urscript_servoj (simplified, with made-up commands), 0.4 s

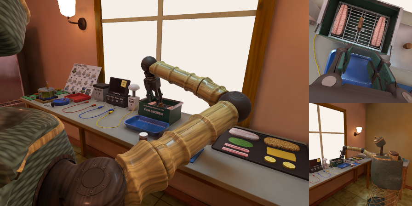R joints 108 49 91 101 83 94 78, 811 -256 1018, 37 -11 -92, -44 -90 -7, 48. Torso joints 465. Camera -241 -377 1335, 95 11 -31, 13 -99 3
servoj([1.8830, 0.8510, 1.5848, 1.7710, 1.4460, 1.6322, 1.3677])
rq_move(145)
set_torso([0.465])

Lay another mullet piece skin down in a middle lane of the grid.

servoj([1.9048, 0.9830, 1.6172, 1.9395, 1.6236, 1.7318, 1.3995])
